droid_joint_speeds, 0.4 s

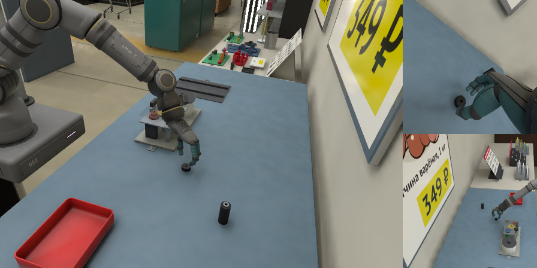R joints -24 35 -7 93 -44 35 83, 578 105 45, 0 0 -100, 86 -50 0, 38, tips 13 14 105, 18 65 106, 3 65 105. Torso joints 532. Base. Camera 759 -486 528, -20 81 -55, 95 29 9

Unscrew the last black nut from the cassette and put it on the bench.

[-0.28, -0.38, 0.08, -0.01, 0.12, 0.61, 0.11, 0.53, 0.000, 0.000, 0.000, 0.000, 0.000, 0.000, 0.000, 0.000, 0.000, 0.000, 0.000, 0.000, 0.000]
